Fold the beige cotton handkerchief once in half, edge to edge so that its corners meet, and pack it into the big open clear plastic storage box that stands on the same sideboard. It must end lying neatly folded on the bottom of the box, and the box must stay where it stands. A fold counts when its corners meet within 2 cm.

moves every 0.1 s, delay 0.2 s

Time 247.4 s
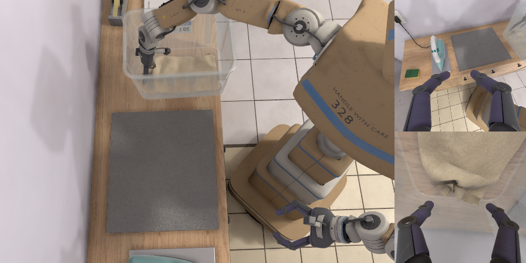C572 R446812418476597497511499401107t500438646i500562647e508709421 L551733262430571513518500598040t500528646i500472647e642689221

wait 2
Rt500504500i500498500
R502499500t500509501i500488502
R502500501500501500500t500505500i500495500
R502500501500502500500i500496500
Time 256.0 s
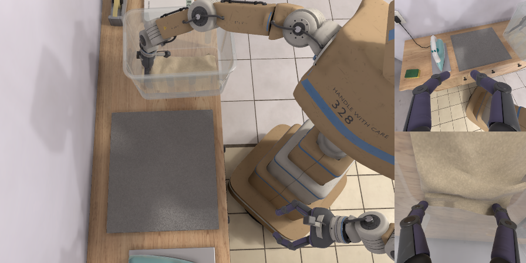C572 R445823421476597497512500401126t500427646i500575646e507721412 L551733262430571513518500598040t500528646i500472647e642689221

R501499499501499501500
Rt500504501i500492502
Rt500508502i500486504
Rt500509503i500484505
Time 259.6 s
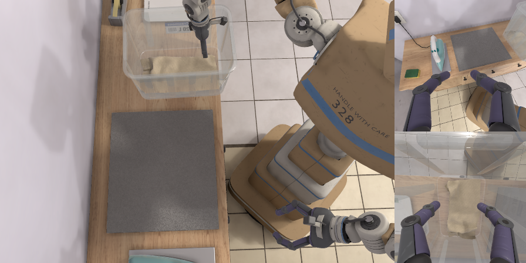C572 R507779424514599501503500400079t500450647i500545648e536679447 L551733262430571513518500598040t500528646i500472647e642689221

hold
hold
L501503502502499499500
L498510504504498498500
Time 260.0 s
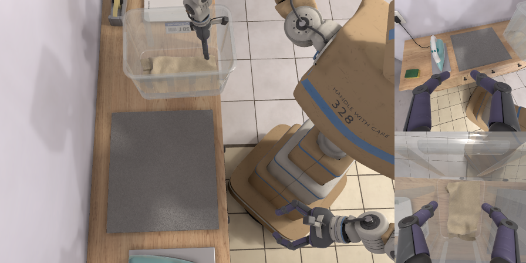C572 R507778424514599501503500400089t500447646i500552647e535679447 L551733262430571513518500598040t500528646i500472647e642689221

L495519507508497496500
L494526510512497495500
L494532514514496494500
L494536516514495493500
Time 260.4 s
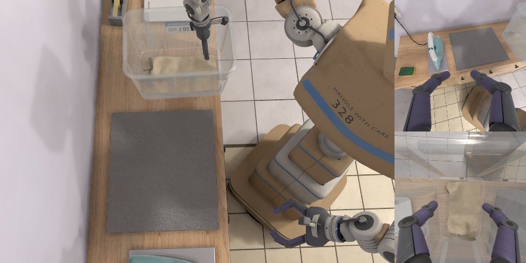C572 R507779424514599501503500400090t500447646i500553647e535679447 L549742266434573519514488598040t500528646i500472647e639695222

L494538517515495493500
L495540517515494493500
L496541518514494492500
L497542519514494492500
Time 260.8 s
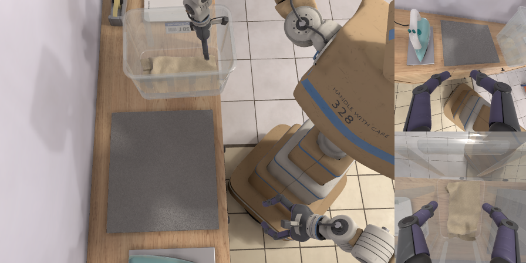C572 R507779424514599501503500400090t500447646i500553647e535679447 L545759273440574530504465594040t500528646i500472647e635707225

L499544521514494492500
L500544522513493492500
L502545524513493492500
L504544524512493492500
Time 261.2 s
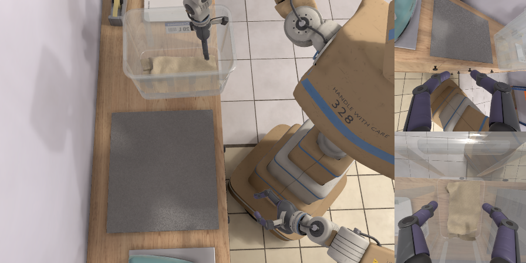C572 R507778424514599501503500400090t500447646i500553647e536679447 L544778282447574540490447584040t500528646i500472647e632720232

L506543525511493492500
L508542526511493492500
L510541527510493492500
L512541527509493492500
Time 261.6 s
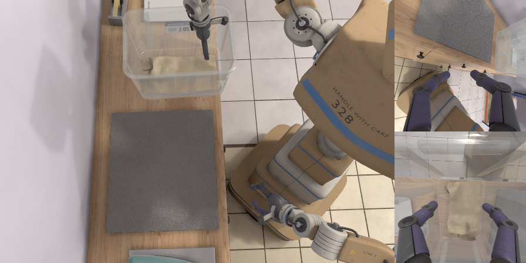C572 R507778424514599501503500400090t500447646i500553647e536679447 L545795292451573548476436573040t500528646i500472647e630733241

L514541529509493492500
L515538529508493492500
L517537530508493492500
L519536531508493492500
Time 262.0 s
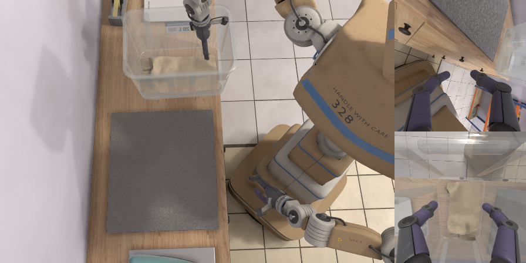C572 R507778424514599501503500400090t500447646i500553647e535679447 L550813304455572553461431561040t500528646i500472647e630743251

L519532529506494493500
L519527527505495494500
L515520521504496495500
L511513513503497497500
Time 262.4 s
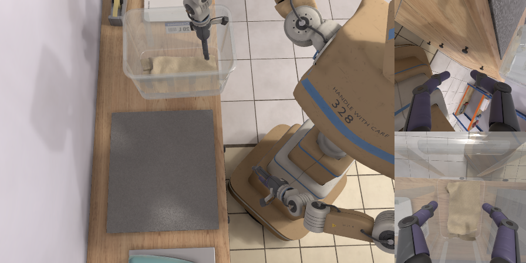C572 R507778424514599501503500400090t500447646i500553647e535679447 L558829317458571557448430549040t500528646i500472647e632751262

L506506507
hold
hold
hold
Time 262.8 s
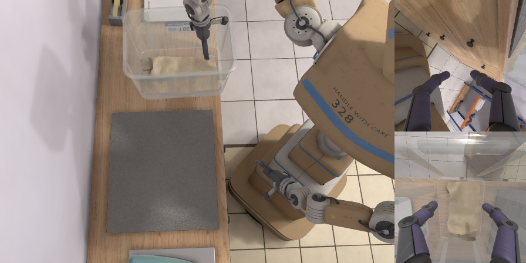C572 R507778424514599501503500400090t500447646i500553647e535679447 L561834323459570558443430544040t500528646i500472647e633753265

hold
R502499501500503501500t500502500i500498500
R501499502500506501500t500503500i500499500
R499499502500510502500t500502500i500498500
R498501503500514503500i500499500
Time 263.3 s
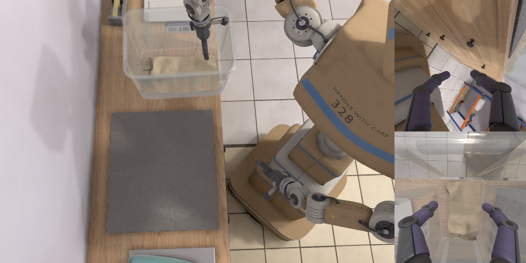C572 R507779424513599500497500400087t500449646i500552647e536679447 L561834322459570558443431544040t500528646i500472647e633753265

R498503504500516503500t500504500i500493500
R498504504500517503500t500499500i500499500
R496506504501518504500t500503500i500493500
R497507505502518504500t500499500i500501500
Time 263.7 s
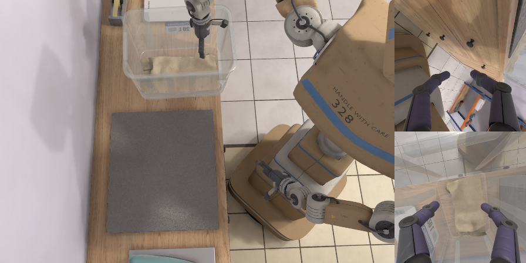C572 R505781426509600497473500404082t500450646i500548647e538679448 L561834322459570558443431544040t500528646i500472647e633753265

R497509505501518503500i500502500
R496510505501519503500t500499500i500503500e502509503
R496511505502519503500
R496511505502518503500
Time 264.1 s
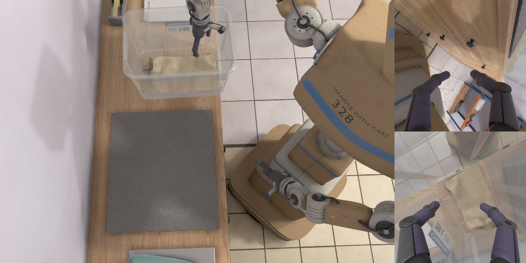C572 R503785428504600498450500413082t500450646i500549647e539682449 L561834322459570558443430544040t500528646i500472647e633753265

R497512505502517503500
R497513506502517503500
R497513508503518503500
R498514509503518503500
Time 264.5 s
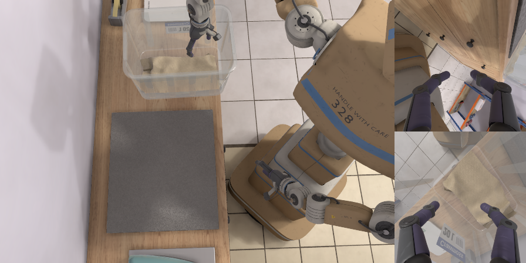C572 R501791430500600500429500429082t500450646i500549647e537685449 L561834322459570558443431544040t500528646i500472647e633753265

R499516509503518503500
R500519510504518503500
R501524511504517502500
R501530510503516502500
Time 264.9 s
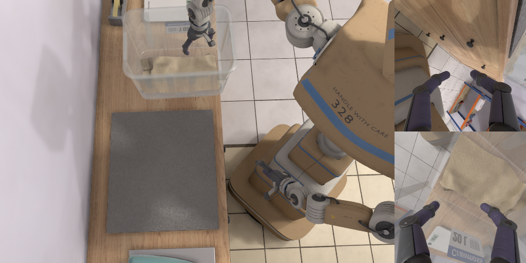C572 R500799434497600506413500451082t500450646i500549647e534688448 L561834322459570558443431544040t500528646i500472647e633753265

R501536506502511502500
R501536503
R501528501
R502518500
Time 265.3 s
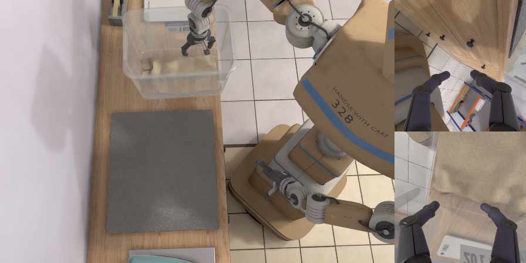C572 R499816437497600509406500466082t500450646i500549647e525695442 L561834322459570558443431544040t500528646i500472647e633753265

R502508499500502500500e487504490
R502503499500504500500e491502492
R502501498500504500500e494502495
R501501498500503501500e495502496
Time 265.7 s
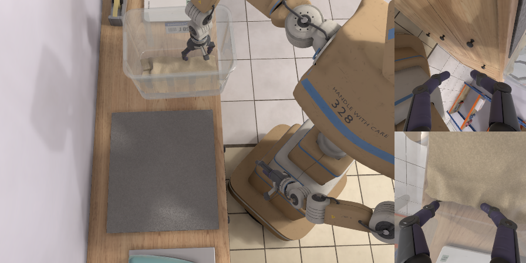C572 R499820437497600510405500469082t500450646i500549647e520697438 L561834322459570558443430544040t500528646i500472647e633753265

hold
R501499499500501500500
hold
hold
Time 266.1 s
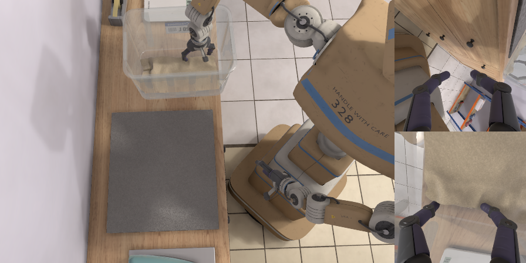C572 R499821437497599510404500472082t500450646i500549647e519698437 L561834322459570558443431544040t500528646i500472647e633753265

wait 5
R501499500i500501500
R501501500
R501502500
R501503500
R501502500
